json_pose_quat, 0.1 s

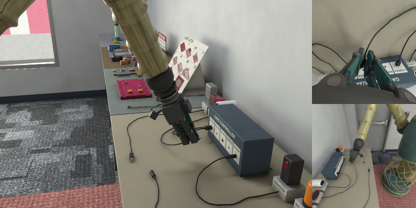R 816 -37 95, 40 -15 -90, 67 72 18, 11. Base. Camera 331 -754 557, 42 83 -37, 89 -45 -1
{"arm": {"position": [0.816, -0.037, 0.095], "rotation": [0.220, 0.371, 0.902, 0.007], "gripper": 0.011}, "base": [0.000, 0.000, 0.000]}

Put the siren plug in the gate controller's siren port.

{"arm": {"position": [0.830, -0.052, 0.091], "rotation": [0.178, 0.313, 0.933, -0.007], "gripper": 0.000}}
